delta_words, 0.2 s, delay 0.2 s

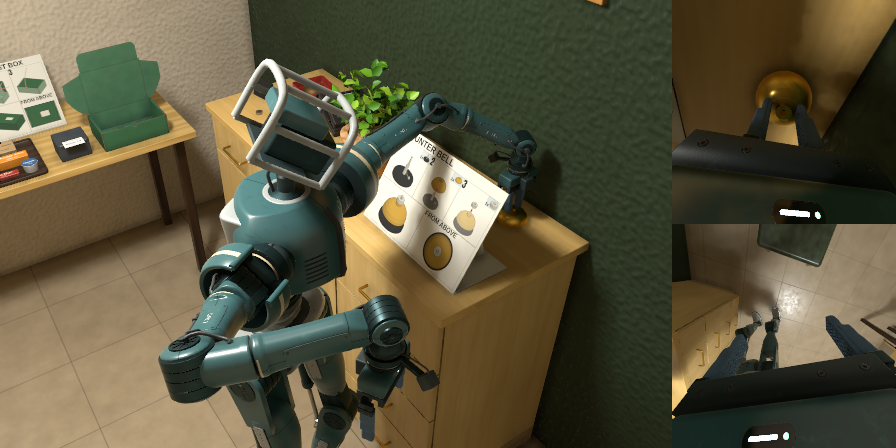R 57 943 708, 0 100 0, -46 0 -89, 110. L 495 1176 1594, 0 100 -1, 82 0 57, 33. Base. Camera 1223, -2 61 79, 100 3 0

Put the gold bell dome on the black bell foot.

R right 0 L right 1 down 3 near 1 tipaway 0 B500500500
